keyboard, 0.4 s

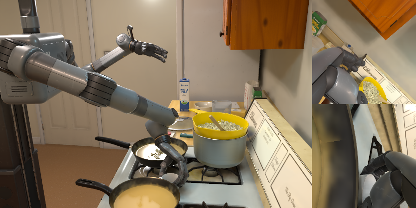R 39 555 897, -26 82 -50, 89 0 -45, 55, tips 17 10 124, 27 81 125, 6 82 124, -15 75 121. L -11 134 1375, 33 24 -91, -91 -19 -38, 96, tips 17 13 122, 29 -106 123, 6 -107 125, -18 -107 121. Base. Camera 1507, -1 28 96, 100 3 0

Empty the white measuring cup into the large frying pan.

R> f6 x15
